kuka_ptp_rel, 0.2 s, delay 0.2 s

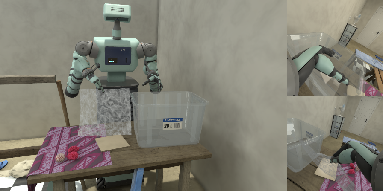R joints 20 18 -2 134 66 -105 71, 455 -133 868, 6 52 -85, 100 3 9, 0, tips 12 36 105, 14 45 106, 5 38 53. L joints 12 13 -16 139 17 -88 127, 479 142 886, 62 -65 -44, -66 -74 15, 81, tips 13 10 103, 18 -89 104, 3 -89 105. Torso joints 179. Camera 1529 -192 1109, -93 26 -24, 26 97 2

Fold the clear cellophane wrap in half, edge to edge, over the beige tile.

R: GRIP(0.4)
